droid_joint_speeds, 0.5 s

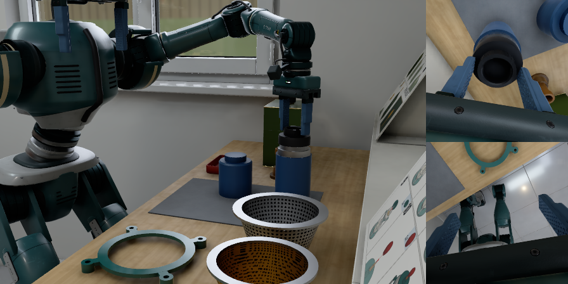R joints 146 40 -113 101 -47 98 -125, 377 -177 378, 0 0 -100, 0 -100 0, 110. L joints 116 36 -121 77 -66 80 104, 549 247 181, 1 -1 -100, -94 33 -1, 60. Torso joints 335. Base. Camera 1041 -704 399, -59 77 -23, 79 61 -1

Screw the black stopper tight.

[0.00, 0.00, 0.00, 0.00, 0.00, 0.00, 0.00, 0.00, 0.11, -0.07, -0.20, 0.00, 0.15, -0.10, 1.71, 0.45, 0.000, 0.000, 0.000, 0.000]
